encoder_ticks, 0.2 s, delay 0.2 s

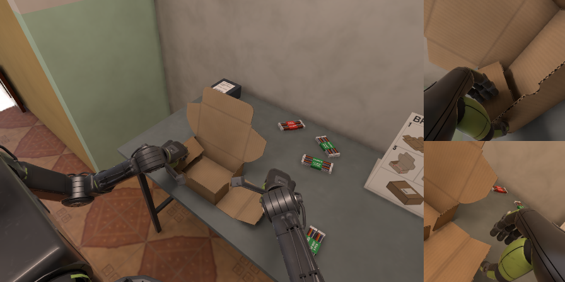R joints 72 62 -81 108 56 -42 46, 544 -213 142, 15 22 -96, 95 24 20, 44, tips 15 18 124, 21 78 126, 4 78 125, -13 78 121, -28 79 109. L joints 25 9 -39 112 -20 -100 29, 486 116 73, 14 32 -94, -99 -4 -16, 46, tips 15 -17 125, 21 -78 126, 4 -78 125, -13 -79 121, -28 -74 109. Torso joints 398. Base. Camera 118 -364 759, 55 47 -70, 65 -76 0
2872,2748,1129,3274,2683,1573,2569,44,15,18,124,21,78,126,4,78,125,-13,78,121,-28,79,109,2330,2151,1599,3326,1824,914,2382,46,15,-17,125,21,-78,126,4,-78,125,-13,-79,121,-28,-74,109,398,0,0,2048

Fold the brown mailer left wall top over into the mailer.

2952,2606,1095,3124,3008,1534,2016,41,15,21,124,21,76,126,4,76,125,-13,75,121,-28,77,109,2320,2153,1609,3318,1838,918,2388,44,16,-18,125,21,-77,126,4,-78,126,-13,-73,121,-27,-75,109,398,0,0,2048
